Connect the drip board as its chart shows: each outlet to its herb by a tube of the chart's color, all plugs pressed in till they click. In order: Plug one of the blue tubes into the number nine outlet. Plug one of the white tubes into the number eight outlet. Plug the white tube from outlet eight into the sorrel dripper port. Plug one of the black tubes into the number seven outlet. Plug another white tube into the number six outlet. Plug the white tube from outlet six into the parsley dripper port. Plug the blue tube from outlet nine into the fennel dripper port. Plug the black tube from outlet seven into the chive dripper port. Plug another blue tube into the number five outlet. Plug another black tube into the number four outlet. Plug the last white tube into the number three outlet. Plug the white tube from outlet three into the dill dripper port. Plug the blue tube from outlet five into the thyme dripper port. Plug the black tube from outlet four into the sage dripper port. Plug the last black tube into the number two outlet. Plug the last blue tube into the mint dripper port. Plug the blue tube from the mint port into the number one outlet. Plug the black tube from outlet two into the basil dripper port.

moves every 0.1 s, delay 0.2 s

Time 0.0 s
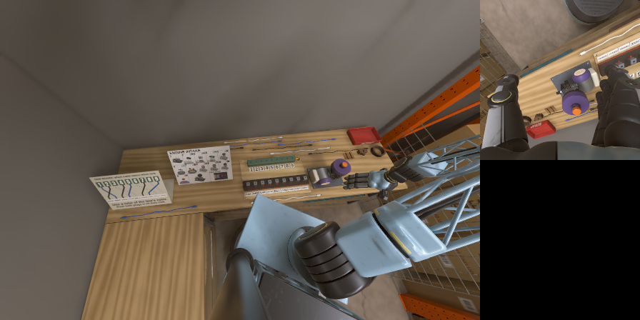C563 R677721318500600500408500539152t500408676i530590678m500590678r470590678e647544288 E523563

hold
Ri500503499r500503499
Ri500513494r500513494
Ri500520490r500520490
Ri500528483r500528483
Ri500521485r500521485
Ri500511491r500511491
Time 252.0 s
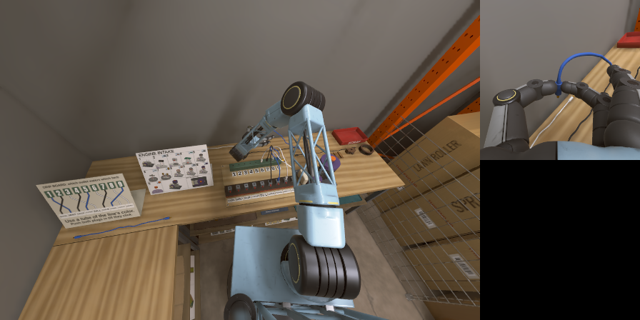C553 R535696458554517582577530443005t500483659i530594677m500511662r470595676e556587379 E503553

R466539475492502491500m500475483
R474536467493502492500t500513492i500499500m500479486r500498501
R483532459494502494500t500510494i500498501m500484490r500497501
R499524454496501496500i500499500r500499500e470506495
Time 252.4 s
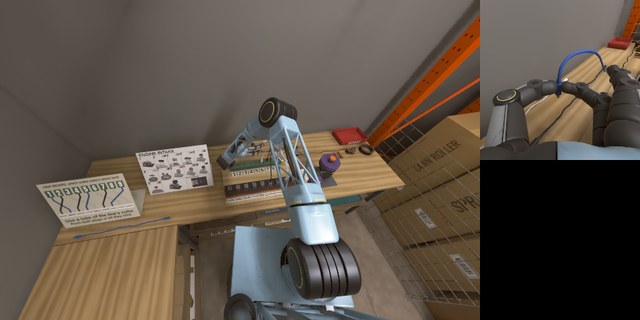C553 R519714449560518578578510438005t500483659i530594677m500511662r470595676e538603382 E503553

R515517454498501498500e466491491
R529510467t500512493i500501499m500481488r500502499e486489495
R539506483t500513492i500502499m500479486
R538504493t500515491m500477484
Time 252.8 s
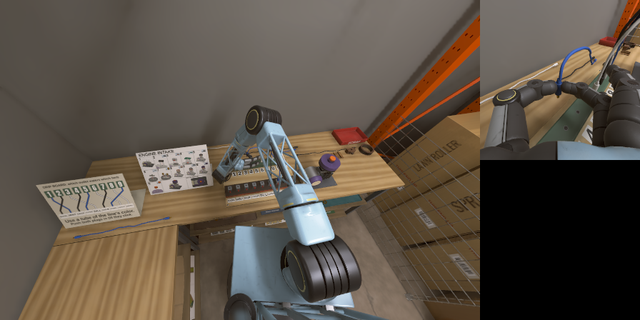C553 R518725430562518576577500437005t500483659i530592677m500511662r470593677e525608380 E503553

R527502496t500516490m500474482
R512501497t500513492i500499501m500479486r500499501
Rt500510494i500497502m500484490r500497502
Rt500509495i500498501m500485491r500498501
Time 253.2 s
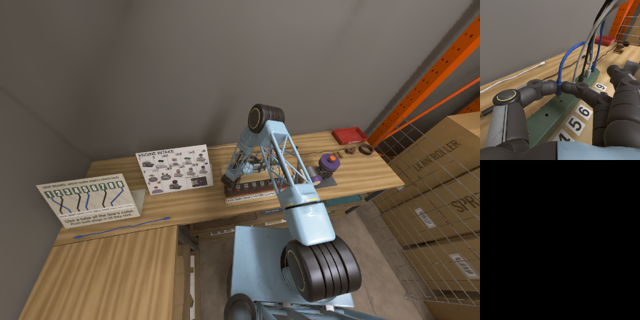C553 R531727425563518576577500436005t500483659i530594676m500511662r470594676e530606381 E503553

Ri500499500r500499500
Ri500501499r500502499
hold
hold
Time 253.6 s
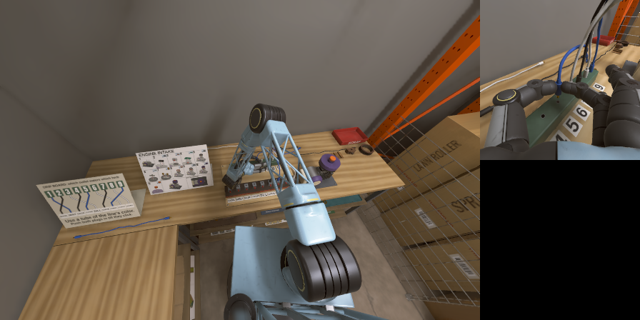C553 R533727424563519575577500436005t500483659i530592677m500511662r470592677e530606381 E503553

R500503499
R500506498
R500506499
R500505500
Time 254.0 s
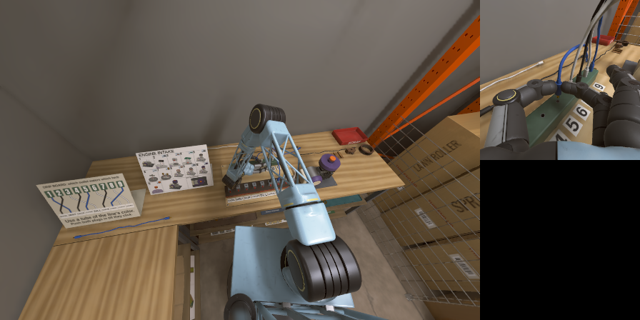C553 R533728424563519575577500436005t500483659i530593677m500511662r470594677e530607381 E503553

R501504500
R501504500
R500503500
R500503500
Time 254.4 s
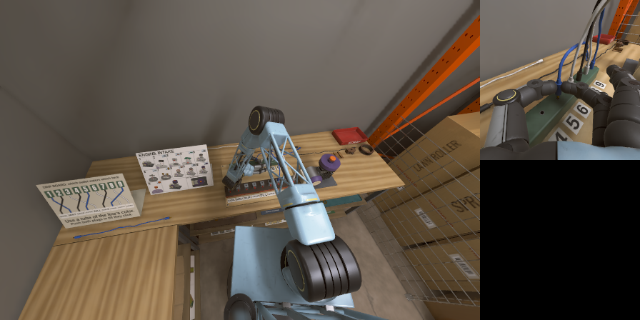C553 R533730424563519575577500436005t500483659i530593677m500511662r470594677e530609381 E503553

hold
hold
Rt500511494i500501500m500483489
Rt500513492m500480487
Rt500515491i500501500m500477484
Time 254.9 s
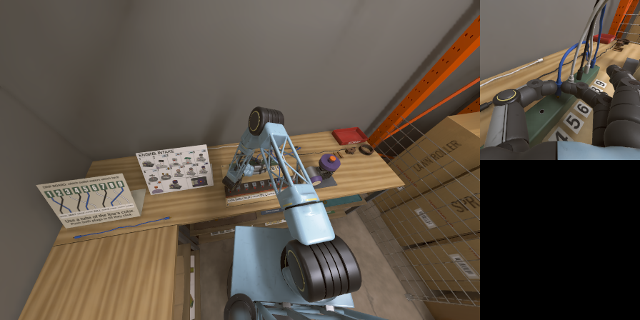C553 R533731424563519575577500436005t500483659i530593676m500511662r470594677e530610382 E503553

R498500497t500516490m500474482
R496500494t500518489m500472480
R496500495t500518488
R497501497
R499503499
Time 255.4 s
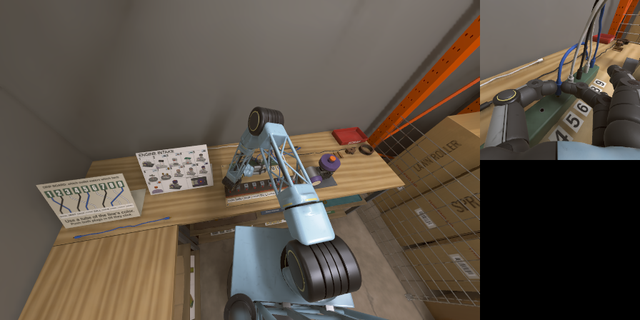C553 R532731423563518575576500436005t500482659i530595676m500511662r470594677e529610381 E503553

R499505499
R499507499
R500508499
R499508499
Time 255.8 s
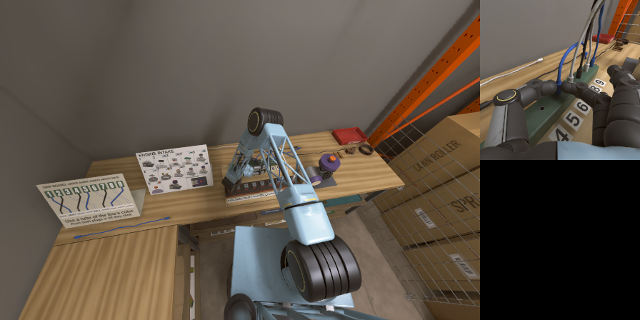C553 R532732423563518575576500435005t500483659i530595676m500511662r470594677e529611382 E503553

R499509499
hold
hold
R500503500
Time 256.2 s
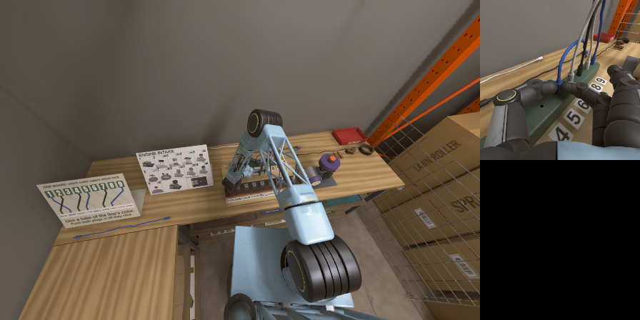C553 R532734423563518575576501435005t500483659i530595676m500511662r470594677e528613382 E503553

R500501500
hold
hold
R500500500t500510495m500485491
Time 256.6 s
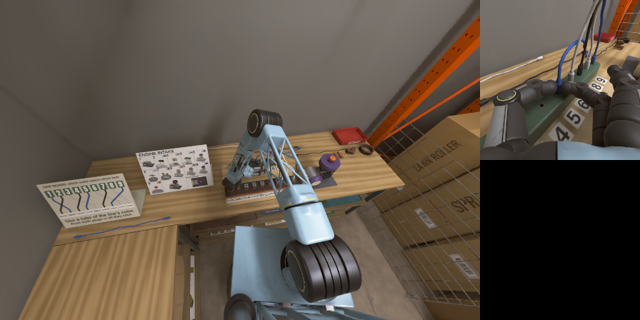C553 R532734423563518575576500436005t500483659i530595676m500511662r470594677e529613382 E503553

R500499500t500501500m500499500
Rt500499500m500501500
R501499500
Rt500498500m500501500
R499499499m500502500
R489497491t500494500i500502499m500506500r500502499e488498497
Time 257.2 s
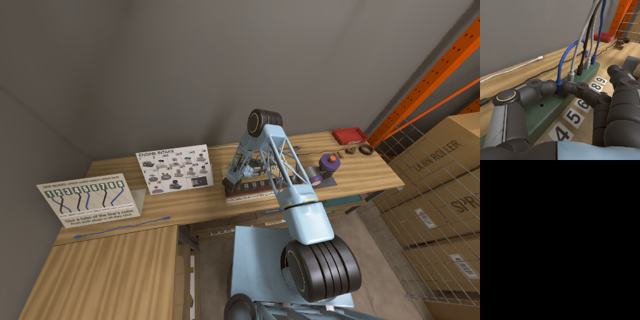C553 R532734423563519575577500436007t500481660i530595676m500512662r470594677e529612382 E503553

R475495483t500494499i500515492m500508499r500515492e468494491
R457493482t500497498i500517491m500506498r500517491e457495487
R444492485t500501499i500519488m500502499r500517490
R438490488t500503499i500516489m500500499r500516489
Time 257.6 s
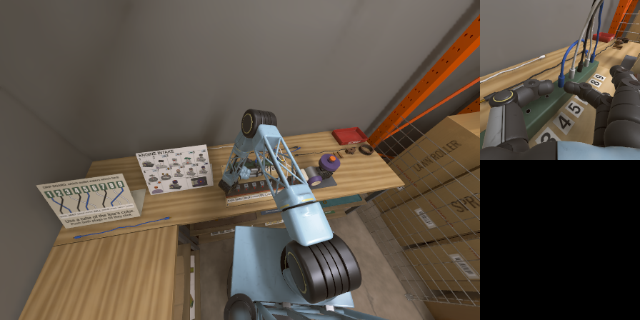C553 R525732419563518576577500436018t500477659i530603673m500518662r470602673e522611380 E503553

R440486489498500501500i500512490r500514490
R459476492494498506500i500508493r500510492
R481466496489496511500
R498464500486495513500
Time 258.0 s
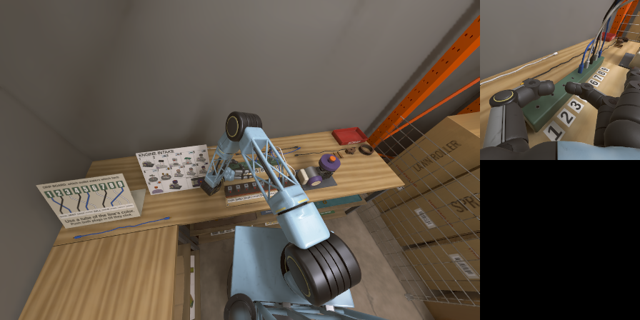C553 R499727413562521575577500436017t500479658i530621660m500519660r470621660e507610374 E503553

R510470502484495514500r500501499
R518476504484495515500
R524481505484495515500
R526487505484495514500
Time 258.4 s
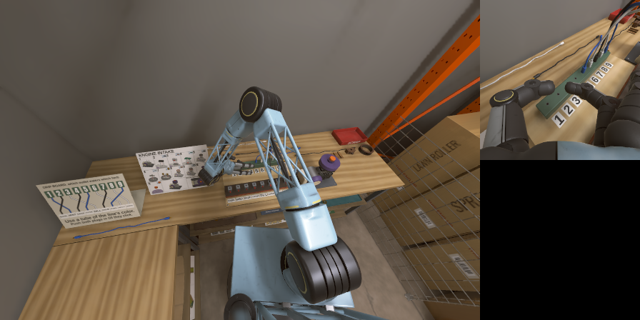C553 R499714413551548572581502441016t500479658i530624657m500519660r470624657e522586373 E503553

R526491505485495514500i500501500e561459485
R525492506486497515500
R524491507486499516500
R524492509487501518500
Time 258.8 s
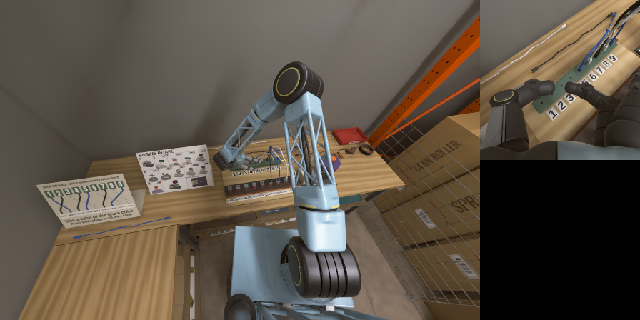C553 R508709415534571562584507446016t500479658i530625657m500519660r470624657e548566369 E503553

R523493511488506520500
R522493512489512522500
R521494516489517524500
R519495519488520524500e556507490
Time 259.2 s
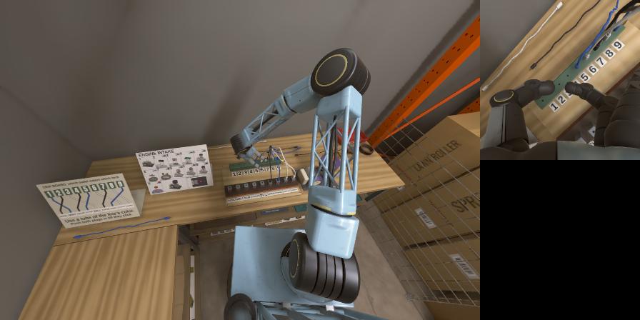C553 R516706419516587546576519438016t500479658i530625657m500519660r470624657e572556362 E503553

R514497522488524523500e550517496
R509499524488526522500
R502502524488528519500
R497505523488530517500
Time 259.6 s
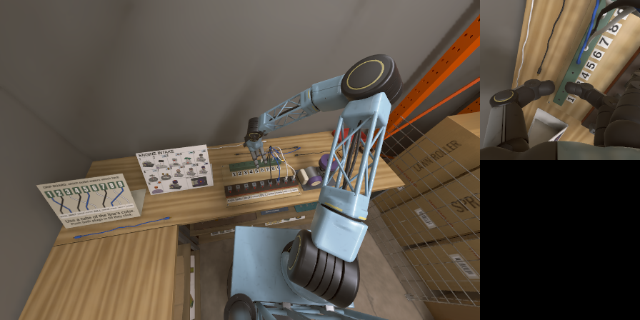C553 R522704427497596529543527414016t500479658i530625657m500519660r470624657e593559358 E503553

R492508520489532515500
R489509518490533512500
R486510515492535509500
R483511513493536507500
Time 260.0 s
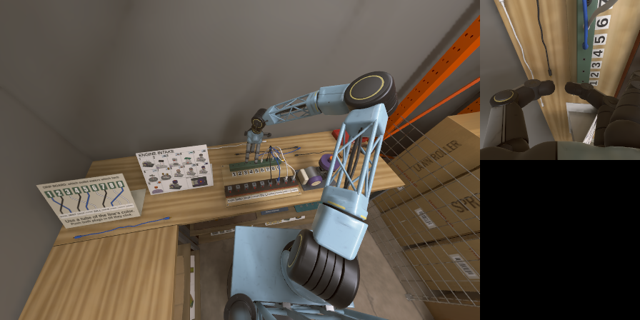C553 R520706436484597516493515401016t500479658i530625657m500519660r470624657e602571362 E503553

R481511511494537506500
R481511510494537505500
R480511510494536505500
R478513510494536506500
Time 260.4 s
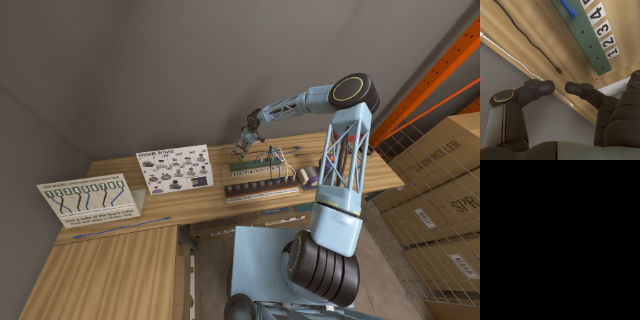C553 R512711441482597514441501420016t500479658i530625657m500519660r470624657e594574367 E503553

R477517509494537506500
R477522509494536505500
R481530506496527504500
R487536504498517502500
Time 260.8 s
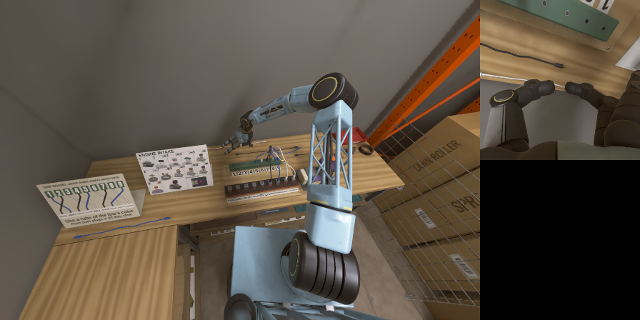C553 R502718446482597514407488464016t500479658i530625657m500519660r470624657e579576372 E503553

R494533502499508501500
R498526500
R501514500
R501505499
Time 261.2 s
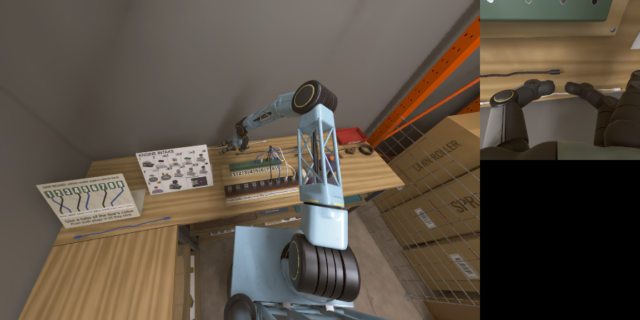C553 R497732447483597514402484487016t500479658i530625657m500519660r470624657e568584377 E503553

R500500500501500500500
hold
hold
hold
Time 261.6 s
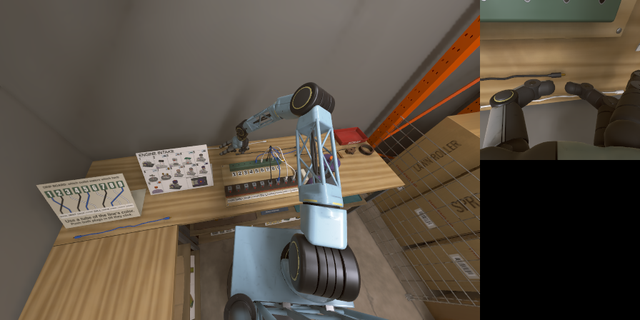C553 R498735447483597515402485487016t500479658i530625657m500519660r470624657e567586378 E503553

R502517500500499500500
R503534500
R502539500500499501500
R501529503
R500516511
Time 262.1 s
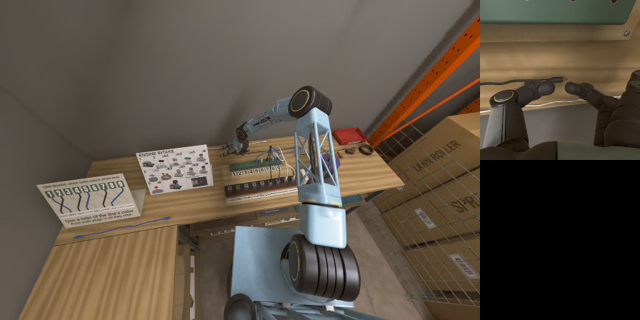C553 R498742447483597514402485486016t500479658i530625657m500519660r470624657e567591380 E503553

R497505522
R496500529
R496499531
R496500529
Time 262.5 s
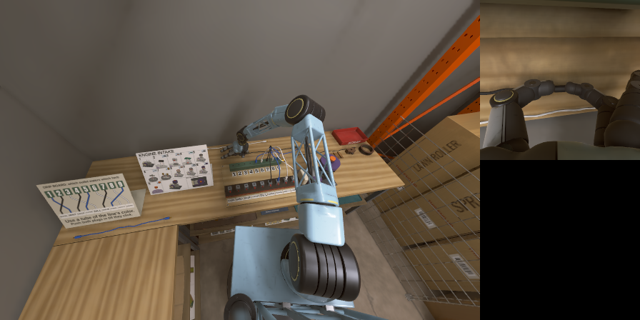C553 R498750452482597514402484485016t500479658i530625657m500519660r470624657e566601382 E503553

R496500525
R498500514
hold
hold
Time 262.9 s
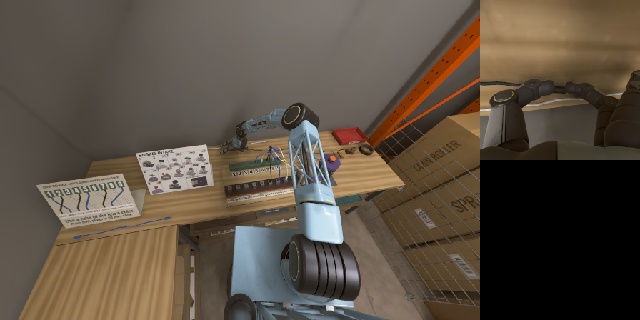C553 R496750465482597514402484485016t500479658i530625657m500519660r470624657e565611384 E503553

R499481500t500498500m500502500
R500464500501498500500t500497500m500503500
R501461501501486500500m500503500
R502471501501473500500
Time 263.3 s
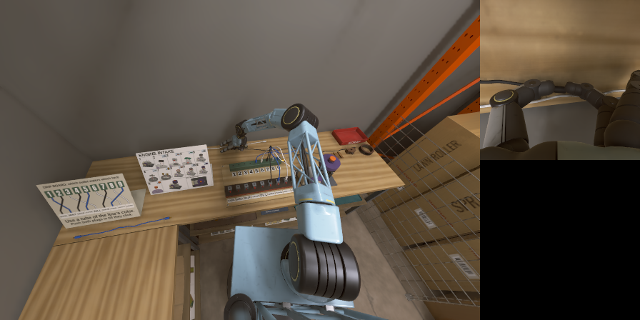C553 R496748465482597515402484485017t500479658i530625657m500519660r470624657e565609383 E503553

R501481502502467500500
R501486502503465501500
R501488502503465502500
R502489503504466503500
